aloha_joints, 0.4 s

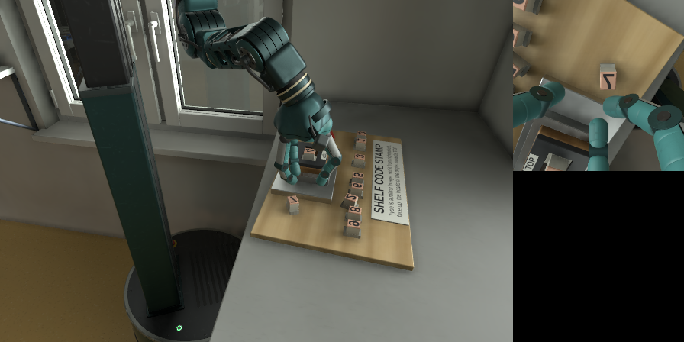R joints 76 9 96 26 -75 138, 220 -381 87, 0 0 -100, -82 57 0, 31, tips 0 -43 153, 12 7 153, -13 7 152. Torso joints 838. Base. Camera 5 -868 463, 22 79 -57, 96 -27 -1
[1.335, 0.160, 1.683, 0.458, -1.312, 2.416, 0.21, 0.000, -0.043, 0.153, 0.012, 0.007, 0.153, -0.013, 0.007, 0.152, 0.838, 0.000, 0.000, 0.000]

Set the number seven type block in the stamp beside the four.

[1.338, 0.162, 1.668, 0.459, -1.300, 2.406, 0.21, 0.000, -0.043, 0.153, 0.012, 0.007, 0.153, -0.013, 0.007, 0.152, 0.838, 0.000, 0.000, 0.000]
